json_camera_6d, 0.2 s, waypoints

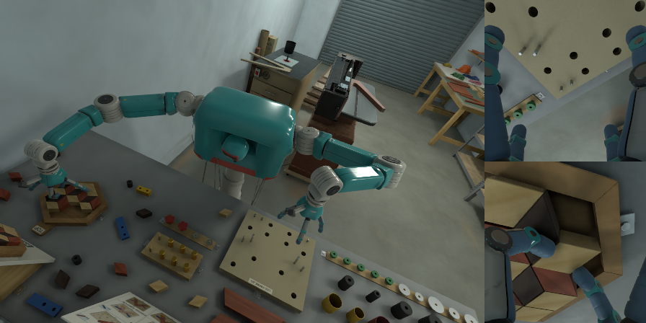R -731 121 951, -20 73 66, -13 -69 72, 27, tips 0 -21 112, 96 0 108, 0 19 112, -98 0 106. L 201 213 819, -19 73 66, -95 -31 6, 126, tips 0 73 123, 73 0 123, 0 -73 123, -73 0 123. Base. Camera 893, 19 -73 -66
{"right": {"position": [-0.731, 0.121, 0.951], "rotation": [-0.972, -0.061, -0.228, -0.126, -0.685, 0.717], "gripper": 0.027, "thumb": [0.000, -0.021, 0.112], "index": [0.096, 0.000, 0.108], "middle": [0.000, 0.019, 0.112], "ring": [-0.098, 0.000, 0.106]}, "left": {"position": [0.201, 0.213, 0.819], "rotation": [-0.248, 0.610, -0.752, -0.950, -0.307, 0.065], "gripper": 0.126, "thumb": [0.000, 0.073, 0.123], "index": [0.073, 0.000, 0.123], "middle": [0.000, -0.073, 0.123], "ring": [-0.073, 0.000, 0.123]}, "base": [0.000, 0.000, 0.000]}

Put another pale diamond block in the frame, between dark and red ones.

{"right": {"position": [-0.732, 0.120, 0.951], "rotation": [-0.970, -0.061, -0.234, -0.130, -0.687, 0.715], "gripper": 0.038, "thumb": [0.000, -0.028, 0.111], "index": [0.095, 0.000, 0.109], "middle": [0.000, 0.027, 0.111], "ring": [-0.098, 0.000, 0.106]}, "left": {"position": [0.201, 0.213, 0.819], "rotation": [-0.250, 0.613, -0.749, -0.948, -0.311, 0.062], "gripper": 0.126, "thumb": [0.000, 0.073, 0.123], "index": [0.073, 0.000, 0.123], "middle": [0.000, -0.073, 0.123], "ring": [-0.073, 0.000, 0.123]}, "base": [0.000, 0.000, 0.000]}
